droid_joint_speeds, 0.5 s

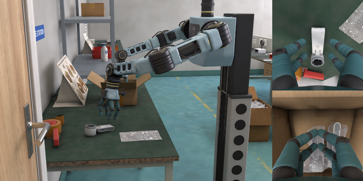R joints 51 66 -68 86 85 -71 20, 470 -374 831, 1 17 -99, 100 -8 0, 0, tips 19 -5 131, 19 7 131, -19 7 132, -19 -8 132. L joints 69 17 -91 71 60 -77 3, 554 93 826, 18 13 -98, -58 82 1, 48, tips 18 32 131, 19 -32 131, -19 -33 131, -19 32 131. Torso joints 727. Base. Camera 540 1588 1328, -8 -97 -25, -100 8 -1

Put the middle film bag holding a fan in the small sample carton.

[0.00, -0.01, 0.00, -0.01, 0.00, 0.00, 0.00, 1.00, 0.000, 0.000, 0.000, 0.000, 0.000, 0.000, 0.000, 0.000, 0.000, 0.000, 0.000, 0.000, 0.00, 0.00, -0.01, -0.01, 0.00, 0.01, 0.00, 0.57, 0.000, 0.000, 0.000, 0.000, 0.000, 0.000, 0.000, 0.000, 0.000, 0.000, 0.000, 0.000, 0.000, 0.000, 0.000, 0.000]
